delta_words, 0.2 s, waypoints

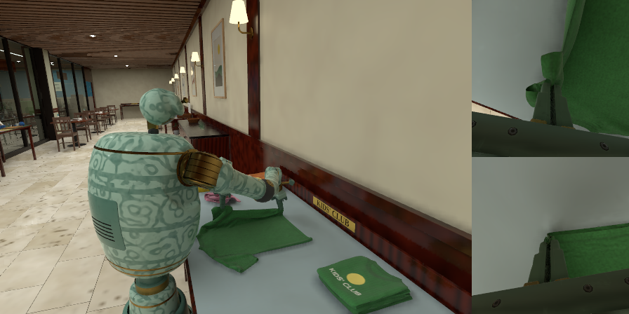R 219 599 1355, 23 94 26, 37 17 -91, 4. L -81 538 1251, -6 98 17, 33 18 -93, 3. Base. Camera 659, -1 23 97, 100 3 0

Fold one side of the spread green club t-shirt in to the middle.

R left 4 away 6 tipaway 0 open 2 L left 3 up 1 away 6 tipaway 0 open 2 B497496499
